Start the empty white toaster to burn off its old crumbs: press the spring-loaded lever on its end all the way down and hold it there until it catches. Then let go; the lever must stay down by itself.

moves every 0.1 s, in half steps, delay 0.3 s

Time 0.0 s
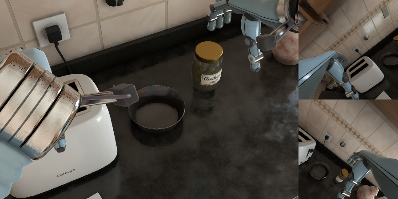C549 R537617389500600500456500590108t516523626i525655627m507655627r489656622l472656603e622601366 L459604339500600500544500410108t516477626i525345627m506345627r489344622l472344603e436598254

hold
Rt507504501i500504499m500501500
Rt536527500i501518492m500513499r500505499
Rt560558483i502532480m499537490r498520493l496505495
Rt555584457i503539468m498545482r495533484l491510489
Rt517589438i503531468m498546469r493538476l486517478
Rt484566448r494529475l487517477
Rt480532474i501507490m500510488r497513486l492509488
Rt487510494i501500500r499505492l496503495
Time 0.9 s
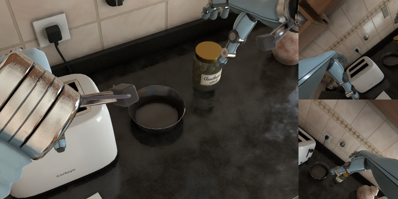C549 R537617389500600500456500590098t576573613i527686609m506689619r487675616l469658601e622601366 L459604339500600500544500410108t516477626i525345627m506345627r489344622l472344603e436598254

Rt494498508i502491514m500463531r500490511l499499501
Rt489492516i503482524m500392535r504431539l504468526
Rt480487519i502469533m501356486r508371515l516413524
Rt476486515m501388442r509372460l521390483
Rt482492506i500483514r505423432l514419447
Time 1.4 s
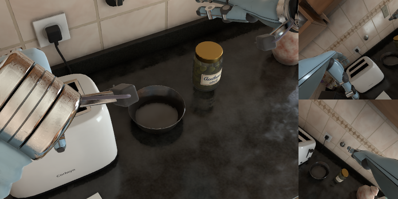C549 R537617389500600500456500590052t563636565i530702592m505708605r481701594l457672584e622601366 L459604339500600500544500410108t516477626i525345627m506345627r489344622l472344603e436598254

Rt491495502i500491506l508469448
Rt496497501m500499492l504497480
Rr500500497l502500497
R492502498500498500500m500500498r500500499l501500498
R477508496499494502500
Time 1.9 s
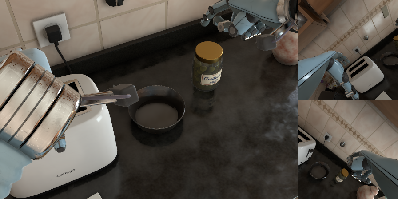C549 R537617389500600500456500590000t537622584i532671624m506563574r490559571l477557570e622601366 L459604339500600500544500410108t516477626i525345627m506345627r489344622l472344603e436598254

R455516495500488504500
R433524492499480506500
R423532491498478508500
R421536490500478509500
R422538488500476509500
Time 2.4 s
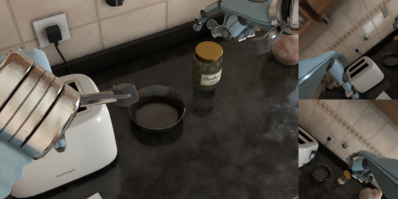C549 R531618388499600499452500588000t535620585i532667627m506562569r491558563l479557558e619603367 L459604339500600500544500410108t516477626i525345627m506345627r489344622l472344603e436598254

R424542489499476511500
R427548491499478511500
R431552491500478509500
R438552492500478509500
R447554493498480508500
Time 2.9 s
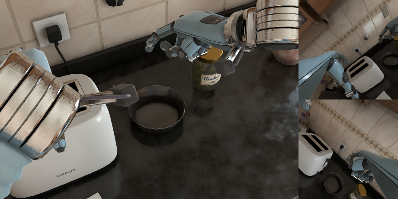C549 R509628386492600496434497575000t535620585i532667627m506562569r491558563l479557557e608613370 L459604339500600500544500410108t516477626i525345627m506345627r489344622l472344603e436598254

R459544495498484508500
R474530497500490504500
R488516498501496503500
R497504498501498503500
hold
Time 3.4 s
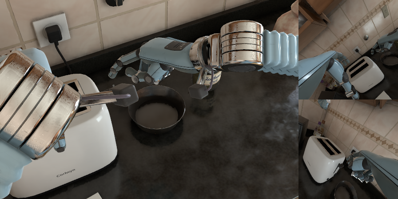C549 R494641384487599493422494562000t535620585i532667627m506562569r491558563l479557557e601624370 L459604339500600500544500410108t516477626i525345627m506345627r489344622l472344603e436598254

R502500501
R502500501
R502506501
R503514504e507500499
R502528505
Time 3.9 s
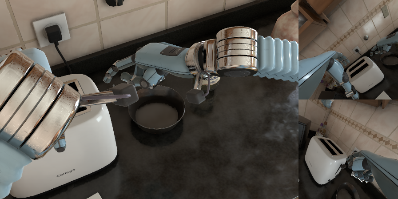C549 R491644383485599493420493560000t535620585i532667627m506562569r491558563l479557557e601626370 L459604339500600500544500410108t516477626i525345627m506345627r489344622l472344603e436598254

R502540505
R501550503
R500552500
R501552498
R501554498
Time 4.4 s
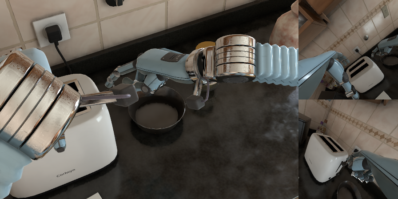C549 R491650384485599493420493560000t535620585i532667627m506562569r491558563l479557557e602629369 L459604339500600500544500410108t516477626i525345627m506345627r489344622l472344603e436598254

R500556500i500499501
R500558500 L500500500
R500558500i500498502
R500556500
R500548500i499497502
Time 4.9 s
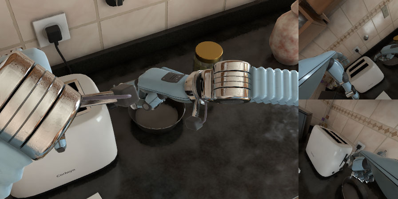C549 R492663385484599493420491560000t535620585i532668626m506562569r491558563l479557557e604637367 L459604338500600500544500410108t516477626i525345627m506345627r489344622l472344603e436598254

R498540499i499497502
R500526500
R503526499
R499524502
Ri499495503
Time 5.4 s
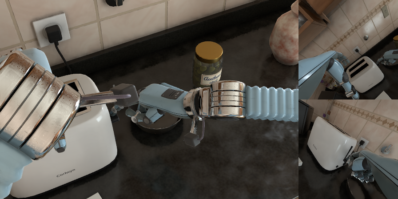C549 R491675385483598493420490559000t535620585i532668627m506562569r491558563l479557557e605644364 L459604338500600500544500410108t516477626i525345627m506345627r489344622l472344603e436598254

hold
Ri499494504
hold
Ri498494504
Ri498493504
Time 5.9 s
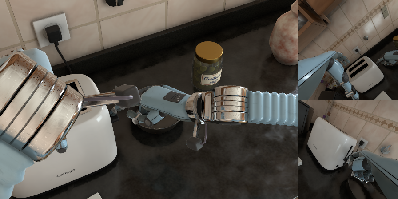C549 R492676385481598495420488559000t535620585i532669625m506562569r491558563l479557557e606646363 L460603338500600500544500410108t516477626i525345627m506345627r489344622l472344603e436598254

R500510500
R500494500i498493504
R502466501i499493505e490460517
R507432499e494444522
R515408497i500499501e503440520
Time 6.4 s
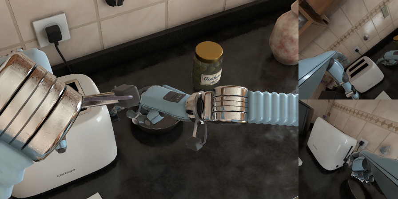C549 R492676385481598495420488559000t535620585i532668626m506562569r491558563l479557557e606646363 L460603338500600500544500410108t516477626i525345627m506345627r489344622l472344603e436598254

R524406498i501504497e512442516
R529412498e518444513
R534416496i501504497
R540420495
R543430497
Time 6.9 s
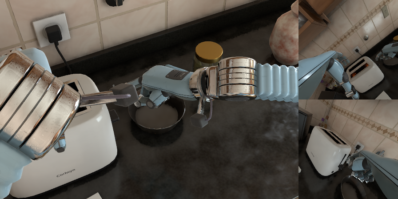C549 R495658384485599493420492560000t535620585i531663630m506562569r491558563l479557557e606633368 L459603338500600500544500410108t516477626i525345627m506345627r489344622l472344603e436598254

R534448496
R524466498
R513482498
hold
hold
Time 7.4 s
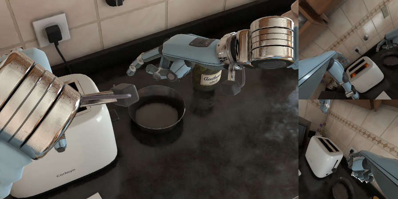C549 R505638383485599493420492560000t535620585i532667627m506562569r491558563l479557557e614621369 L460603339500600500544500410108t516477626i525345627m506345627r489344622l472344603e436598254

hold
hold
hold
hold
hold
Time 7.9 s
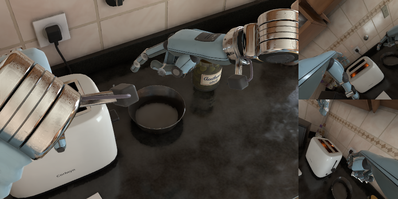C549 R506636383485599493420493560000t535620585i532667627m506562569r491558563l479557557e615620368 L459604339500600500544500410108t516477626i525345627m507345627r489344622l472344603e436598254

hold
hold
hold
hold
hold
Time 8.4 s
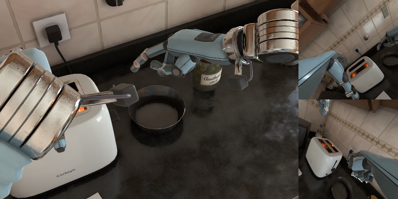C549 R506636383485599493420493560000t535620585i532667627m506562569r491558563l479557557e615620368 L459604339500600500544500410108t516477626i525345627m506345627r489344622l472344603e436598254

hold
hold
hold
hold
hold
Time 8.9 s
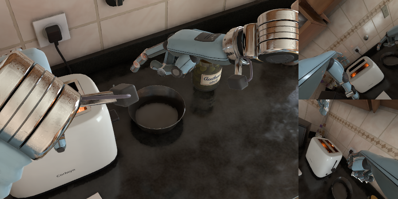C549 R506636383485599493420493560000t535620585i532667627m506562569r491558563l479557557e615620368 L459604339500600500544500410108t516477626i525345627m506345627r489344622l472344603e436598254

done
